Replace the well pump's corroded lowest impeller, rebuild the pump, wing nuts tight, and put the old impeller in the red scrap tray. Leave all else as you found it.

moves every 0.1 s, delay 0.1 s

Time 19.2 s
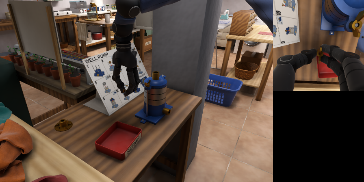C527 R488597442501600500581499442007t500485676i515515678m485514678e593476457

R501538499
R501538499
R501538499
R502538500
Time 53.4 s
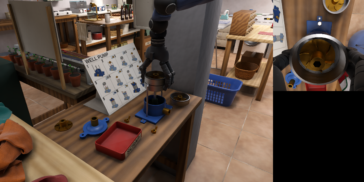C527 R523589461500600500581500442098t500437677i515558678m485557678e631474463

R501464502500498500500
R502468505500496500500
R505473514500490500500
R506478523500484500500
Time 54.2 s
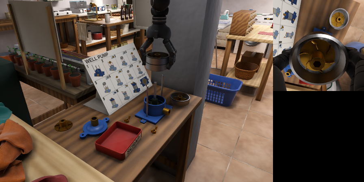C527 R525572476500600499596499471098t500437677i515558678m485557678e633463454

R507501528501481500500
R507506528501481501500
R507511528501481501500
R507516528501482500500
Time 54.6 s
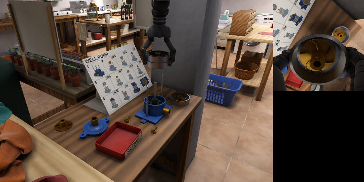C527 R527576488500600500600500501098t500437677i515558678m485557678e632463454

R507524527501482500500
R506531526500482501500
R506539523500484501500
R505544519501488501500
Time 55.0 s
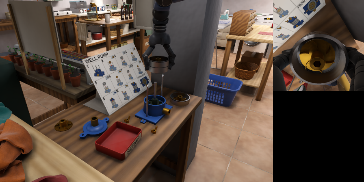C527 R529587499500600499597500525098t500437677i515558678m485557678e629466457

R504546513501491500500
R503547509501493500500
R502547504
R501544501501499501500
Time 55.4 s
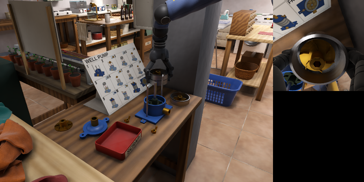C527 R531612507501600499591500541098t500437677i515558678m485557678e624478466

R501533499
R501521499501500501500
R501510498
R502505498
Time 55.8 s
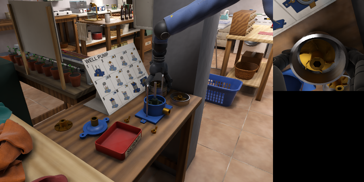C527 R531627507500600500591500542098t500437677i515558678m485557678e622485469

R501500499
hold
hold
R501500499t500517500i500486500m500487500
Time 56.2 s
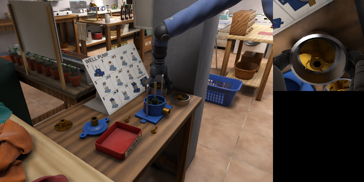C527 R531629507500600500591500542099t500436677i515558678m485558678e621485470

Rt500500501i500500501m500500501
R501499499t500499500i500501500m500501500
R501497499t500498500i500502500m500502500
R501490499t500497500i500503500m500503500
R501480499t500494500i500508500m500508500e501497498
R501467499t500493500i500510500m500510500e503491495
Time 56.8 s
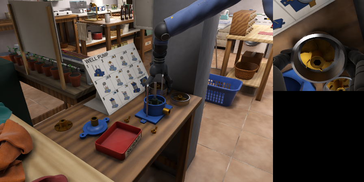C527 R531625507500600500591500542109t500432677i515563679m485563679e623483469

R501458499t500496499i500507499e503485491
R501451498e503481487
R501450496500501500500t500511500i500497500m500497500
R498449490499503500500t500517500i500488500m500490499
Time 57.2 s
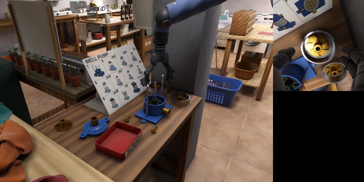C527 R531605506499600501591500541117t500430676i515569678m485569679e627474462

R497449483499506499500t500514500i500488500m500490499
R495454473500509499500t500506500i500489500m500489500
R494460464500511500500i500488500m500487500
R493468456499514500500t500501500i500488500m500487500
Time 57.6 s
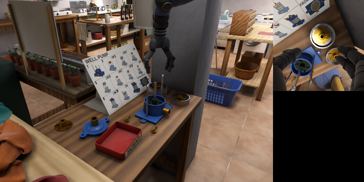C527 R528586495500600501596500529090t500443677i515555678m485555678e630465455

R492476452499516500500t500505500i500488500m500488500
R490486449499517500500t500508500i500488500m500488500
R490494448499517500500t500510500i500488500m500488500
R491504451499516499500t500512500i500488500m500488500
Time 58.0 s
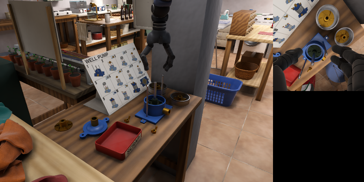C527 R525579477499600501600500508070t500449677i515542678m485542678e632463454

R492512458499513500500t500512500i500495500m500490500
R495520473499508500500t500512500i500495500m500495500
R499526488499504500500t500501500i500498500m500499500
R501533496t500505499i500492499m500495499
